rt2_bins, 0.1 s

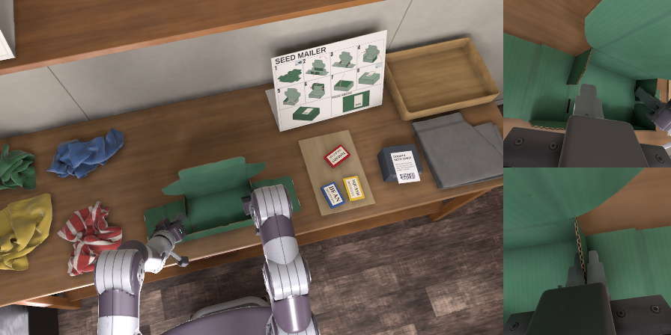R 523 -197 25, 61 2 -79, 3 -100 0, 7. L 468 57 116, 63 -35 -70, 0 -90 44, 0. Base. Camera 95 -93 1390, 36 -9 -93, -24 -97 0

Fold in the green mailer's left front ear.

0 128 128 128 128 128 128 254 114 134 127 116 144 117 255 128 128 128
